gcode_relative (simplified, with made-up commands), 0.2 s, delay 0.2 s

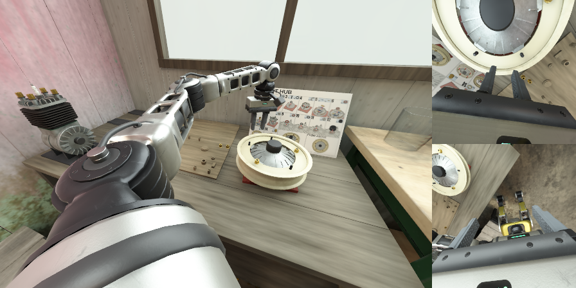R 340 25 488, 0 0 -100, 0 -100 0, 110. L 510 455 165, 1 0 -100, -93 36 0, 32. Base. Head 60 35. Camera 85 76 449, 42 71 -57, 86 -51 0

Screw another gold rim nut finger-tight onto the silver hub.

T2 G91 G1 X-18.4 Y31.1 Z-29.7 A0.0 B0.1 C6.7 S32.2
